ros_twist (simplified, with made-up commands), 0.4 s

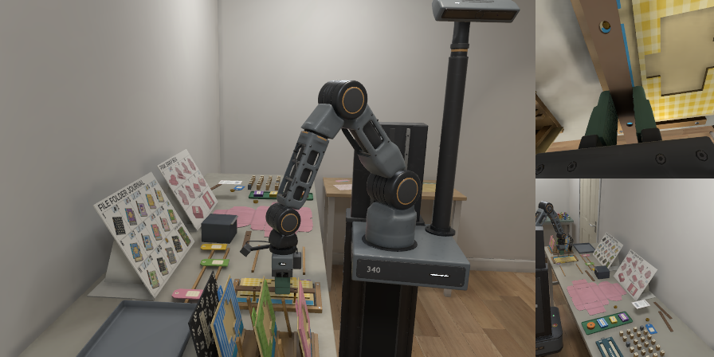R 272 -285 56, -1 1 -100, -99 -12 0, 21. Base. Camera 1277 -139 581, -96 -18 -22, -19 98 1

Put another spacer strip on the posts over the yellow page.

twist: {linear: {x: 0.000, y: 0.001, z: -0.008}, angular: {x: 0.00, y: 0.00, z: 0.00}}
gripper: {position: 0.013}
cmd_vel: {linear: {x: 0.000, y: 0.000}, angular: {z: 0.000}}
